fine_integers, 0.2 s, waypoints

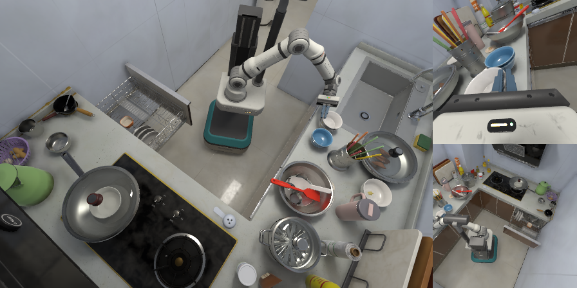R 265 529 892, 95 -13 -30, -22 -93 -30, 6. Base. Camera 979 -21 1857, -40 -4 -92, -17 98 3
26484,52915,89238,-23809,5571,-17927,554,0,0,0

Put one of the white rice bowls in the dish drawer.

26654,51930,93238,-23785,5598,-17922,43,18,0,-1
